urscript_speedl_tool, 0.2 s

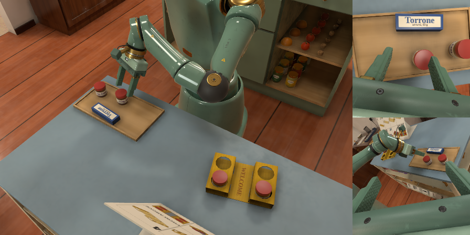R -291 474 1117, 21 34 -92, -93 36 -7, 110. L -205 694 776, -37 89 -28, -61 0 79, 62. Base. Camera 1568, -3 74 67, 100 4 0

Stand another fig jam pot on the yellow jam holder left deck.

speedl(in_tool([0.000, 0.002, -0.001, 0.00, 0.00, 0.00]), a=5) # right
rq_move(0) # right
speedl(in_tool([0.009, 0.118, 0.001, -0.05, -0.01, 0.07]), a=5) # left
rq_move(111) # left
set_base([0.000, 0.000, 0.00])
